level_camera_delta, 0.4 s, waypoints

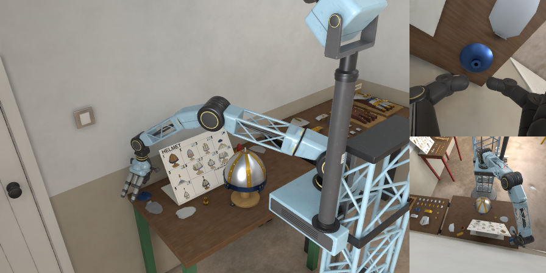R -399 1125 1523, -16 99 6, -42 -1 -91, 27, tips 0 -27 158, 30 125 157, 0 24 160, -30 123 159. Base. Camera 1200, -3 49 87, 100 6 0

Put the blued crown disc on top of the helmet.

R500558503501500501501t500500501i500500500m500500500r500503498
